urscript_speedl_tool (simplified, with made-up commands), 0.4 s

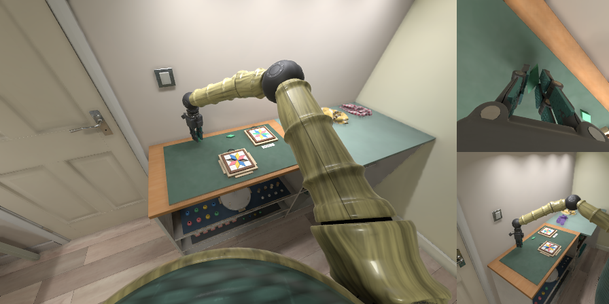R -190 567 746, 0 100 1, 69 0 73, 21. Base. Camera 642, 0 68 73, 100 0 0

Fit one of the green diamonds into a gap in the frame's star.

speedl(in_tool([-0.249, 0.025, -0.013, 0.06, 0.11, -0.72]), a=5)
rq_move(217)
set_base([0.000, 0.000, 0.000])
